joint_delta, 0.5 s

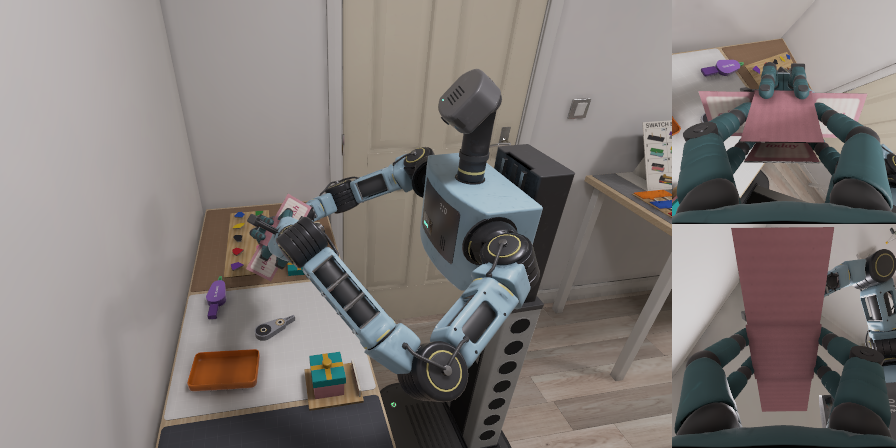R joints 56 29 -62 77 2 62 -54, 508 20 330, -14 86 50, -81 19 -55, 56, tips 19 -36 131, 19 36 131, -19 36 131, -19 -36 131. L joints 64 38 -38 101 -77 74 -67, 505 36 340, 13 -86 -49, -57 -47 68, 57, tips 19 36 131, 19 -38 131, -19 -39 131, -19 34 132. Torso joints 685. Base. Camera 522 814 841, -15 -84 -52, -98 18 -1

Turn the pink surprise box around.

R500501500500500500501483t500507499i500490499m500490498r500511498 L295671656715489315535524t500513500i500488499m500490500r500515499 B500500500
